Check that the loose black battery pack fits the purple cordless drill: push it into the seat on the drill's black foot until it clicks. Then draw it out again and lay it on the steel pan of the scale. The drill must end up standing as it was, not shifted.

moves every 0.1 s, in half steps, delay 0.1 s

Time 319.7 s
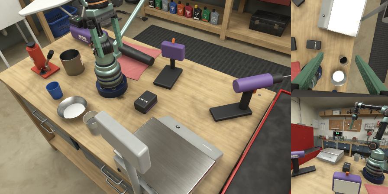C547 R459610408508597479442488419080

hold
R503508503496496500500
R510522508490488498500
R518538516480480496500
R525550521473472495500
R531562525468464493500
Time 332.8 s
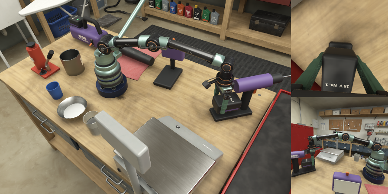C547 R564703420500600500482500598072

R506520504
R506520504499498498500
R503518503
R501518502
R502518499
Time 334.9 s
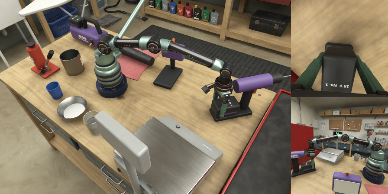C547 R564710421500600500480500598072

R501496497
R502506499
R502514499
R500516500
R498516501
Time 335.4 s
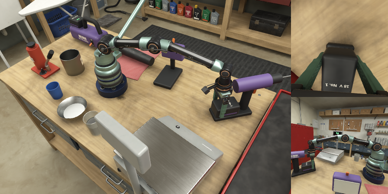C547 R565711420501600500480500598072

R496520502
R496522502
R496524502
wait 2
R496522502501500502509
hold
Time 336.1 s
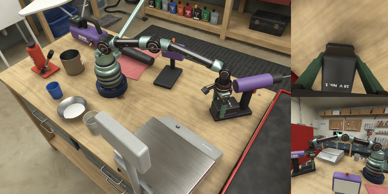C547 R564711420501600500480501598072

R496526502
R496526502
R495526503
R495522503
R495526503
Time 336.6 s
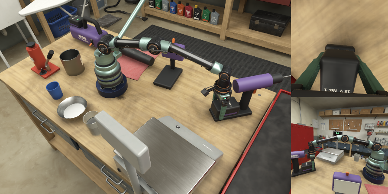C547 R564714420501600500480500598072

hold
R495526503
hold
hold
R495526503501500502490
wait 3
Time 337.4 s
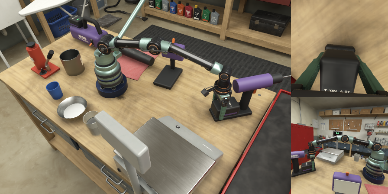C547 R564714420500600500480500598072

hold
R498512501
R500500500
R500494500
R500486500
R502478499
R502476499
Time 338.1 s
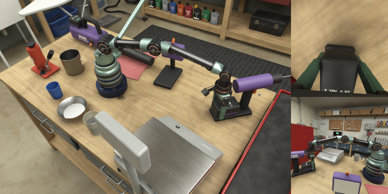C547 R564713420500600500480500598072

R502482499
hold
hold
hold
R493484490497502495500
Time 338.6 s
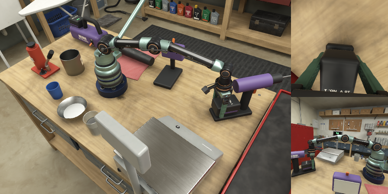C547 R564711420499600500480500598072

R482472480495506489500
R471464471492510484500
R465466468491510480500
R461464463489512476500
R452460454487516471500
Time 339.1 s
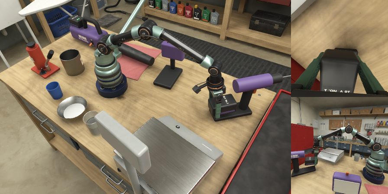C547 R558704414512599494487508599072

R447454447482518466500
R439446440480518465500
R433442432480520467500
R426444426483524473500
R420448422486524480500
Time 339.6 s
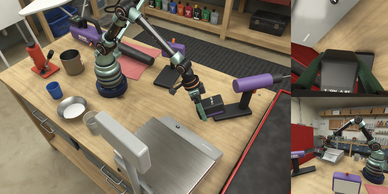C547 R542691399537589473510526596072

R415456420493524490500
R410464418499526498500
R408476419507526506500
R404486421515524513500
R403496423525524521500
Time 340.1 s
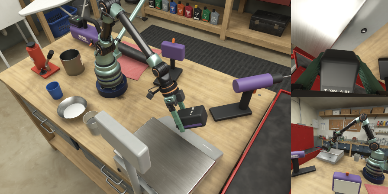C547 R518682379532587463532527591072

R405504427533522524500
R411512435536520525500
R421516444537518523500
R434518453533514520500
R448522463526510514500
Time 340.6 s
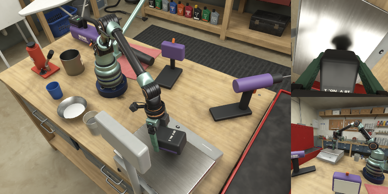C547 R495685362506599489546507589072

R464526475517508508500
R480528485509506505500
R492524493
R498518496
R500514500
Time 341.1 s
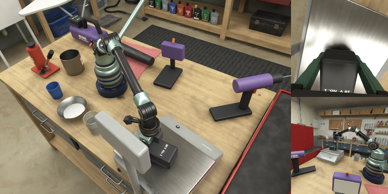C547 R488692357500600500550500587072

R500512500
R500506500
hold
hold
R500498500500500500500
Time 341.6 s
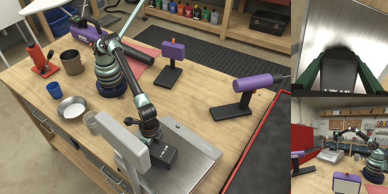C547 R488694357500600500550500587072

hold
hold
hold
R500498500
hold
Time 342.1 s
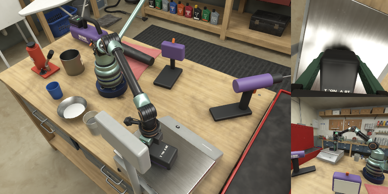C547 R488694357500600500550500587072

hold
hold
R500500500500500500510
R500502500
R500504500
